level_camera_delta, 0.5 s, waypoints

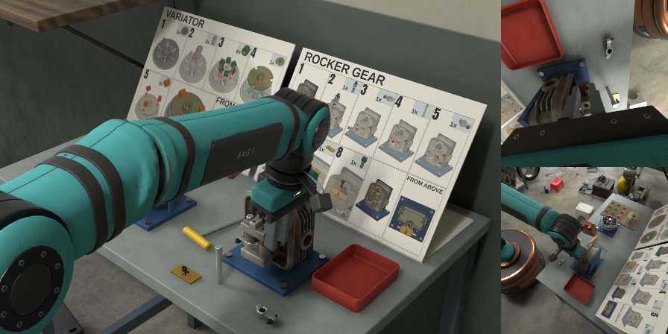R 45 654 920, -10 99 9, -67 0 -74, 17. Camera 756, 0 49 87, 100 0 0

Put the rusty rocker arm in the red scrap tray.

R500508501
